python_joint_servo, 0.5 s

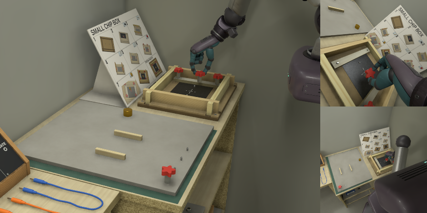R joints 33 53 -14 98 -100 -45 47, 482 -255 102, 0 -1 -100, 91 42 0, 11, tips 15 29 124, 15 65 125, 7 44 68, -10 40 61, -21 40 55. Torso joints 843. Base. Camera 134 1230 630, 29 -87 -41, -94 -34 4
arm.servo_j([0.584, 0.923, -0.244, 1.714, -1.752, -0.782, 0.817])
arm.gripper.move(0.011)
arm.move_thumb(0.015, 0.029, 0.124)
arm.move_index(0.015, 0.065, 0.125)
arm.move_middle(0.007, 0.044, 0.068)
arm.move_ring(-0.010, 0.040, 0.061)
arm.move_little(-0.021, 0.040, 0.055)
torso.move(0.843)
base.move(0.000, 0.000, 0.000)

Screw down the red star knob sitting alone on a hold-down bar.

arm.servo_j([0.492, 0.791, -0.165, 2.131, -1.142, -0.611, 0.421])
arm.gripper.move(0.000)
arm.move_thumb(0.016, 0.043, 0.120)
arm.move_index(0.017, 0.051, 0.121)
arm.move_middle(0.007, 0.045, 0.063)
arm.move_ring(-0.010, 0.042, 0.056)
arm.move_little(-0.021, 0.041, 0.051)
